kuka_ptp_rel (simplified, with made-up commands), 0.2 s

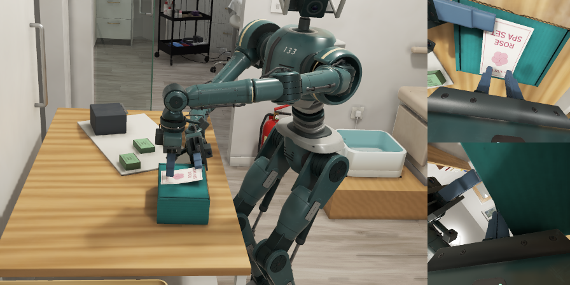R joints 50 -5 -69 61 -35 7 3, 541 256 956, 41 91 0, -22 10 -97, 0. L joints 97 24 -109 45 -73 83 -5, 630 257 966, 1 -2 -100, 41 91 -1, 28. Torso joints 395. Base. Camera 1203 1447 1639, -47 -79 -40, -87 48 8

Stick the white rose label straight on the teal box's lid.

R: GRIP(0.3)
L: PTP_REL {A1 -1.38, A2 0.01, A3 -0.11, A4 0.15, A5 -0.39, A6 -1.43, A7 0.15}
